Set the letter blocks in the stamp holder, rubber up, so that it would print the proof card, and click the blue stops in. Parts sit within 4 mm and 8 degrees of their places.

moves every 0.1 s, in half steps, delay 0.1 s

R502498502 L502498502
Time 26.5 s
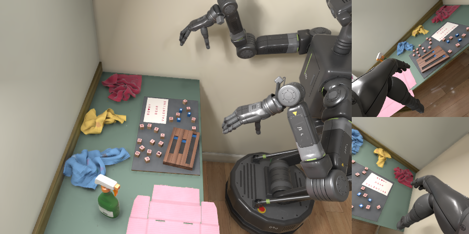C544 R535669535500600500401500514096t515488623i521606624m504606625r487607622l472604602e600680560 L575685425500600500599500485096t515512623i521394624m504394625r487393622l472396602e633686371

B501502500
B504508499
B507517498
B511527497
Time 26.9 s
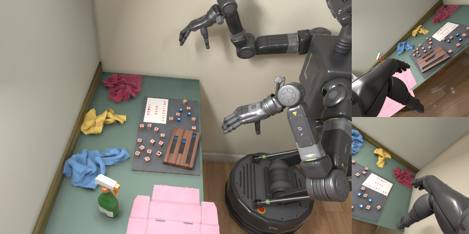C544 R535668534500600500401500515096t515488623i521606624m504606625r487607622l472604602e600680559 L574685424500600500599500485096t515512623i521394624m504394625r487393622l472396602e633686370

B515535497
B519542496
B522548495
B524554494
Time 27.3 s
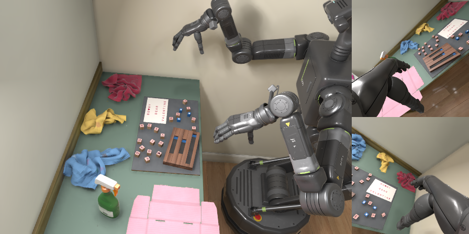C544 R525669519500600500401500516096t515488623i521606624m504606625r487607622l472604602e590680543 L563685409500600500599500484096t515512623i521394624m504394625r487393622l472396602e620686354

B525558494
B527561494
B528563493
B528563493
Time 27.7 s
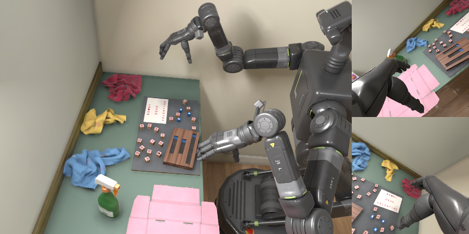C544 R510669499500600500402500518096t515488623i521606624m504606625r487607622l472604602e576680523 L546685388500600500598500482096t515512623i521394624m504394625r487393622l472396602e604686333

B528564493
B527561494
B525558494
B523553495
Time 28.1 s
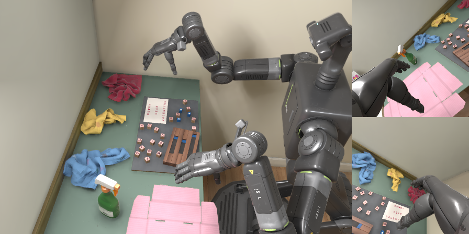C544 R495669479500600500402500519096t515488623i521606624m504606625r487607622l472604602e562680501 L529686367500600500598500480096t515512623i521394624m504394625r487393622l472396602e586686311

B521548495
L505494505 B519542496
B515534496
B512526497
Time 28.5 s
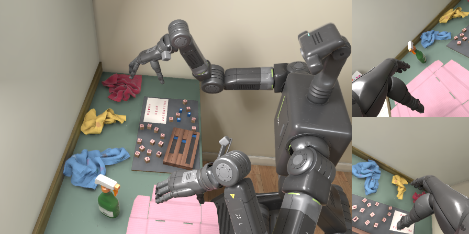C544 R485669465500600500402500521096t515488623i521606624m504606625r487607622l472604602e552680487 L518686353500600500598500479096t515512623i521394624m504394625r487393622l472396602e573686296

B508518498
B504509499
hold
hold
